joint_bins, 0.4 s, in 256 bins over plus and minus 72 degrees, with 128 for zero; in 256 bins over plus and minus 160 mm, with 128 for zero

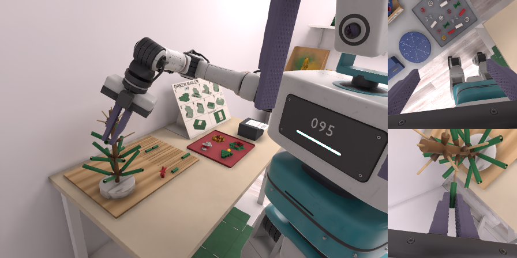R joints 99 66 -82 114 -105 95 -13, 498 -352 263, 40 -18 -90, -76 48 -43, 11. L joints 158 22 -118 82 150 -104 52, 352 121 502, 0 0 -100, 0 -100 0, 128. Torso joints 376. Base. Camera 544 249 581, -41 -80 -43, -91 42 8

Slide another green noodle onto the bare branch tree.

124 138 127 130 126 122 122 0 128 128 128 128 128 128 128 255 128 128 128 128
